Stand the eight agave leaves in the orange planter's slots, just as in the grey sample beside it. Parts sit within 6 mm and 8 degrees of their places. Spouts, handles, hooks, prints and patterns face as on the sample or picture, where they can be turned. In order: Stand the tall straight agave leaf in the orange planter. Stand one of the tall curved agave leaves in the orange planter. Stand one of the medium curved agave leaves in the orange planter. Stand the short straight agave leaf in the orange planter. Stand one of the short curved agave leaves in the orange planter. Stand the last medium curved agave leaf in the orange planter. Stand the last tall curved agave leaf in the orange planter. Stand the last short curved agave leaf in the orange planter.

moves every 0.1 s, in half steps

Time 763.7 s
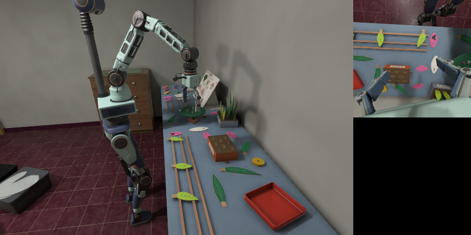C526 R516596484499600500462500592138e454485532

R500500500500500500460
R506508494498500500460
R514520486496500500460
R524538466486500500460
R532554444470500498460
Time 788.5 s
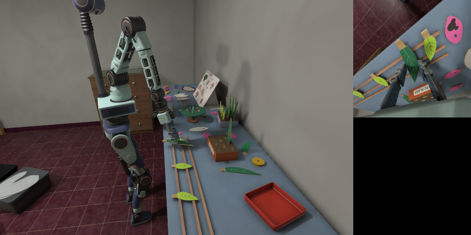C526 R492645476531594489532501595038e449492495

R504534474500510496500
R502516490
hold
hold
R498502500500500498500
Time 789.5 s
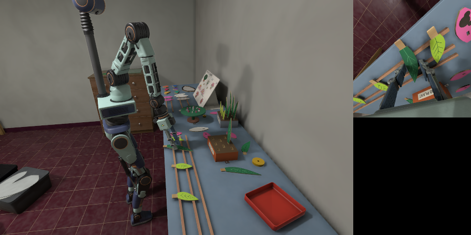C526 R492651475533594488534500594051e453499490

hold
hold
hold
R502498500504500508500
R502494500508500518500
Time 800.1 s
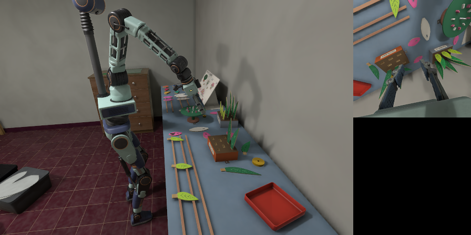C526 R531599486543589519502479598053e434485496

B503506500
B504508500
B505510500
B506512500
B507514500
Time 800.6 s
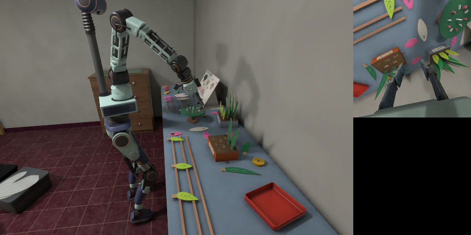C526 R532599492543588519502479598053e434485501

B509516500
B510518500
B511520500
B511522500
B512524500
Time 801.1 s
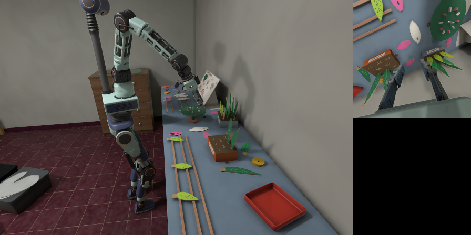C526 R533599504543589519502479598053e435485513

B514526500
B515528500
B515529500
B516530500
B517531500
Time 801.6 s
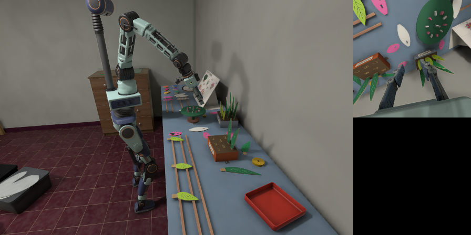C526 R535599522543588519502479598053e437485530

B518533500
B518534500
B518535500
B519536500
B520538500
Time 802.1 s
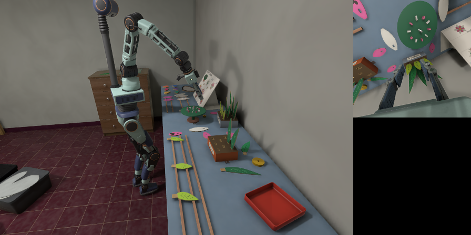C526 R537599544543588519502479598053e439485552

B520538500
B521539500
B521539500
B521540500
B521540500
